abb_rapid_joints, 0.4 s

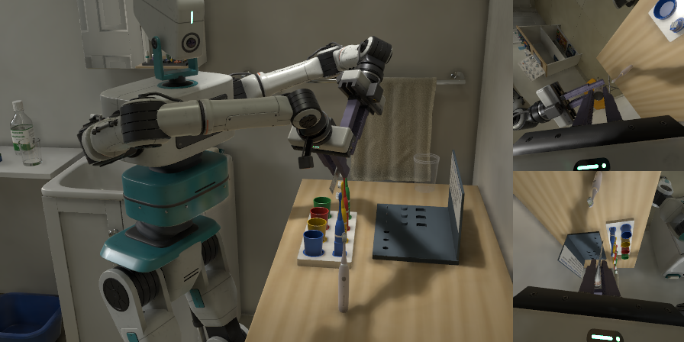R joints 114 25 -106 81 -35 57 -52, 501 49 325, -5 69 -72, -100 -7 0, 13. L joints 111 46 -92 90 -47 69 32, 498 81 372, 6 -70 -72, 21 71 -67, 22. Torso joints 379. Base. Camera 1112 -1115 816, -55 76 -35, 82 58 -4
T_ROB_R: MoveAbsJ [113.7,25.3,-106.1,81.5,-35.2,57.0,-52.2], vmax, fine, tool0;
T_ROB_R: g_MoveTo 12.9;
T_ROB_L: MoveAbsJ [110.6,46.4,-91.5,89.9,-46.8,69.4,32.3], vmax, fine, tool0;
T_ROB_L: g_MoveTo 22.1;
Set_torso [379.3];
Set_base [0.0,0.0,0.0];

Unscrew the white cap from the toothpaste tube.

T_ROB_R: MoveAbsJ [113.8,25.3,-106.1,81.5,-35.2,57.0,-52.1], vmax, fine, tool0;
T_ROB_R: g_MoveTo 11.2;
T_ROB_L: MoveAbsJ [117.3,45.7,-101.0,89.6,-40.6,66.4,78.4], vmax, fine, tool0;
T_ROB_L: g_MoveTo 12.1;
